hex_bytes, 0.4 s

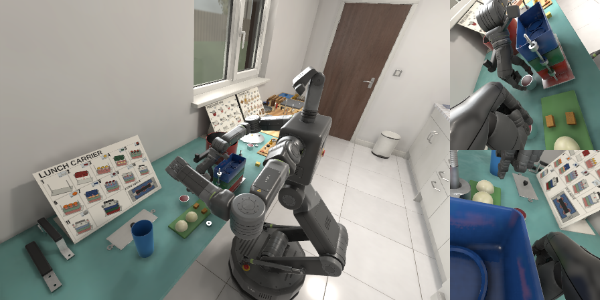R -46 728 851, 10 98 -18, -88 0 -47, 27, tips 15 17 125, 15 75 126, 6 44 74, -10 40 66, -21 39 60. L -89 641 689, 0 100 0, -23 0 -97, 0, tips 21 -44 80, 18 -48 125, 6 -44 75, -10 -40 66, -22 -39 60. Base. Camera 764, 4 51 86, 100 -9 0

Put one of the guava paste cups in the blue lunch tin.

8177FD7AC800800800E2580E8B47DA80E7507DA80180B7C48017FB7CA8078177C9800800800800800800FFF800800800800800800800800800800800800800800800800800800
